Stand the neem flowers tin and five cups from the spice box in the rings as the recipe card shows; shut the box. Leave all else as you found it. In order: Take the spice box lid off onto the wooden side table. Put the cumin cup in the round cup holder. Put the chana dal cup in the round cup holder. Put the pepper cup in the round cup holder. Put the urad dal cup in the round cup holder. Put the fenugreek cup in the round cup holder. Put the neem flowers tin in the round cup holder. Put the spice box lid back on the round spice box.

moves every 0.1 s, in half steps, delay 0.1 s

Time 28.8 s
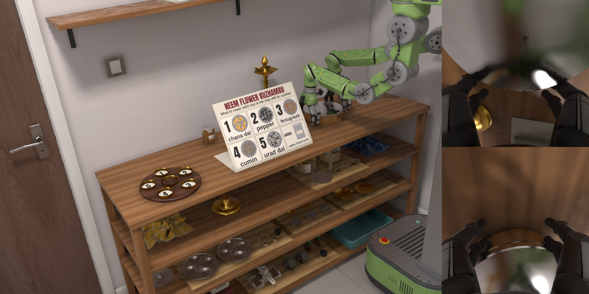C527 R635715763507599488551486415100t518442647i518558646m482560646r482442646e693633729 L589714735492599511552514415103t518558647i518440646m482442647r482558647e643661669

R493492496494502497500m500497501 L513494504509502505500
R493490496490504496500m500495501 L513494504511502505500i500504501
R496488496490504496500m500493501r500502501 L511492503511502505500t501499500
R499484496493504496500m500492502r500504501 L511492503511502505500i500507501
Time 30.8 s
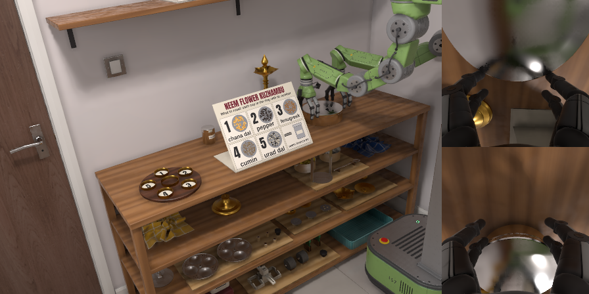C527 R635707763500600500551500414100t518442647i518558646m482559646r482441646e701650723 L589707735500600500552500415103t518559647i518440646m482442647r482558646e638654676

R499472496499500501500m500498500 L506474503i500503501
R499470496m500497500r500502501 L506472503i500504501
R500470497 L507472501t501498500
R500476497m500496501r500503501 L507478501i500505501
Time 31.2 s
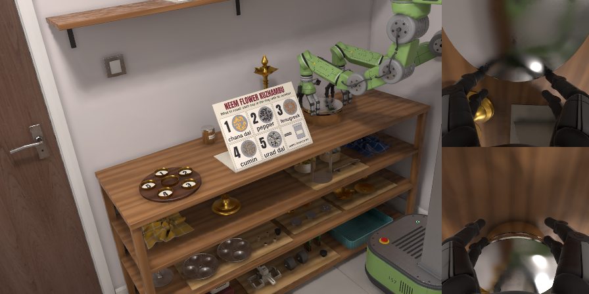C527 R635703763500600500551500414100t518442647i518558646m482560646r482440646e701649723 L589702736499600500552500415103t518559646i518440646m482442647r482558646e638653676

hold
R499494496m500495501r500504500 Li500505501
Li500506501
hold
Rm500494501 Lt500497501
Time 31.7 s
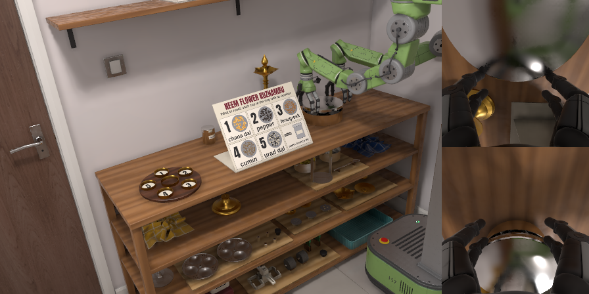C527 R635701763500600500551500414100t518442647i518558646m482560646r482441646e700648723 L589700736500600500552500415103t519559646i518440647m482442647r482558646e637652677

R510496501r500504501 L516498507i500506501
R527496512m500493501 L534498516i500507501
R549496525r500505501 L556500529
R564498534 L571500538
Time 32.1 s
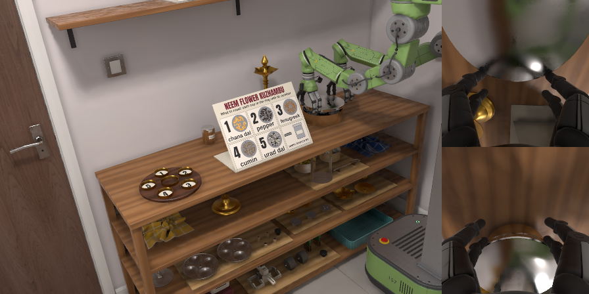C527 R639701765500600500551500414100t518442647i518558646m482560646r482441647e702649723 L593700738500600500552500415102t518559647i518441647m482442647r482558646e639652677

R577498541m500493501 L584500545
R586498546 L593500551t501496500i500507501
R589498549m500492500r500506500 L597498555i500508501
R590500551 L597498555e532498525
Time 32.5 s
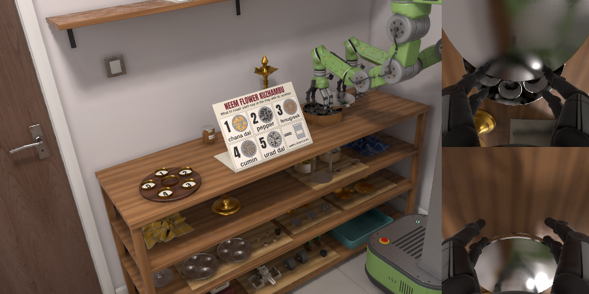C527 R656701775500600500551500414100t518442647i518558646m482559647r482441647e712653725 L610701747499600500552500415102t518559647i518441647m482442647r482558646e645651679

R590500548m500492501r500506501 L597498555e532498528
R590498548 L599500553e530496532
R587498548m500492501r500507501 L597500552i500508500
R586500546 L594500552i500509500
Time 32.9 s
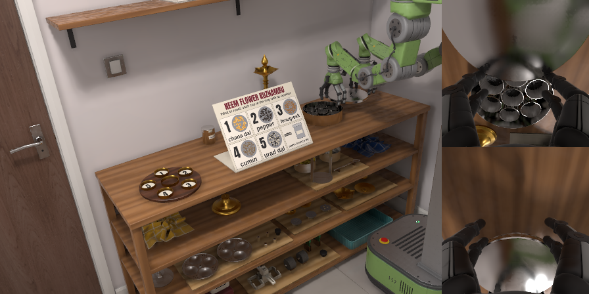C527 R676701786500600500551500414100t518442647i518558646m482559646r482441646e722656727 L629701759499600499552500415102t518559646i518441647m482442646r482558646e651651685

R577498541m500491501r500507501 L587498548
R567498534r500507501 L574498541t501495500
R543510522 L551508527
R517530508 L527530512t501495501i500508501
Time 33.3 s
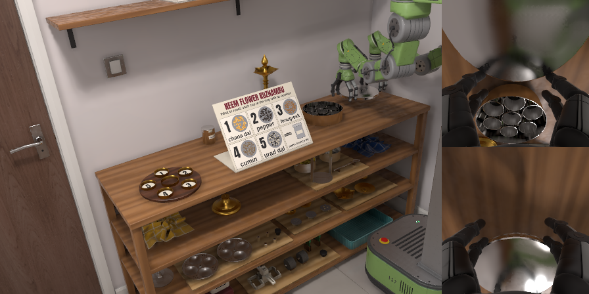C527 R692701796500600500551500414100t518442647i518558646m482559646r482441646e729656730 L645702768499600499552500415101t519559646i518442646m482442647r482558646e657648692

R500548497m500490502r500508501 L509548503
R496558493 L503560500i500509502
R496558493 L503556500t500495501
R497548494m500490501 L506548500t500494501
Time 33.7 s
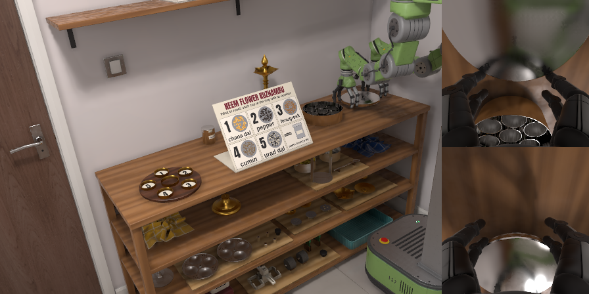C527 R693713796501600500551499414100t518442647i518558646m482559647r482441646e730659730 L647713769499600499552499415101t519559647i518442646m482442646r482558646e658650693

R496532496 L506532500
R497518494 L506518500
R500508497r500509501 L501508499
R507502501m500489501 L494502494
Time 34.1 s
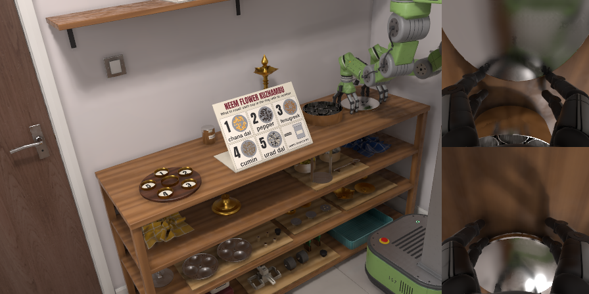C527 R693719796501600500551499414100t518442647i518558646m482559647r482441646e730660729 L647719768499600499552500415101t518558647i518441647m482442646r482558646e658652692

R514496505 L486496489t501495500i500510501
R519490507r500506501 L481490488
R514488505m500502500r500499500 L486490489t500502500i500498500
Rm500508499r500494499 Lt499504499i500493499
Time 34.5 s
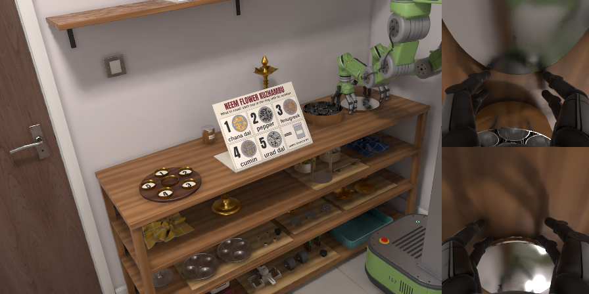C527 R696718798500600500551500414100t518442647i518558646m482549648r482449647e731660729 L644718767500600500552500414087t519553647i518450648m482442646r482558646e657652691

Rm500509499r500493499 L497496497t499504500i500492499
hold
hold
R501498499
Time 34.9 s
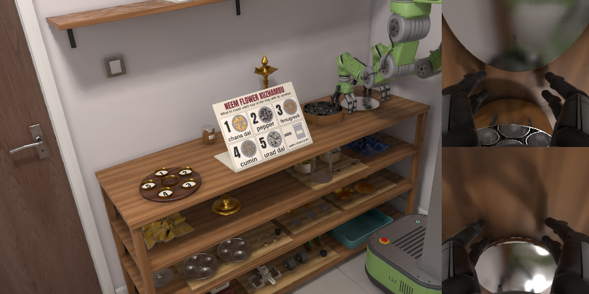C527 R696718798500600500551500414100t518442647i518558646m482558647r482443646e732660730 L643718767500600500552500414099t518558647i518442647m482442646r482558646e657652690

hold
R499498499 L499498496
hold
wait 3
Re499496501 Le500512503
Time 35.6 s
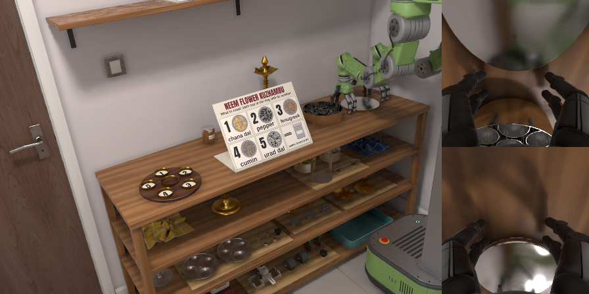C527 R696718798500600500551500414100t518442647i518558646m482558647r482442646e732660730 L643718766500600500552500414100t518558647i518442647m482442646r482558646e657653690

Re500504500
R500490497 L499490499
R500472497e497496503 L500472497e499502504
R500452497 L500450497500498500500
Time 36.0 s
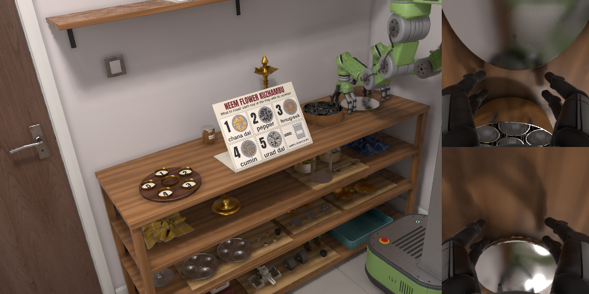C527 R696717798500600500551500414100t518442647i518558646m482558647r482442646e732660730 L643716766500600500552500414100t518558647i518442647m482442646r482558646e657654690

R500432497 L500426497500490500500
R501422496500498500500e495484511 L498414490500480500500
R500420489500496500500e492486511 L492414470500470500500
R498438482500494500500e493494507 L483428448499464499500e495490470
